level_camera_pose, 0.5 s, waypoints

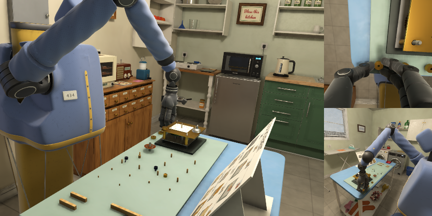R 66 441 1267, -1 100 -1, -46 -1 -89, 14, tips 0 -20 177, 15 17 178, -15 16 178. Base. Camera 472, 2 26 96, 100 -8 0
R517610567499600499454499411014t500500500i500500500m500500500 B500500500

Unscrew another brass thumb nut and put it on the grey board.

R517610567499600499454499411034t500489500i500509500m500510500
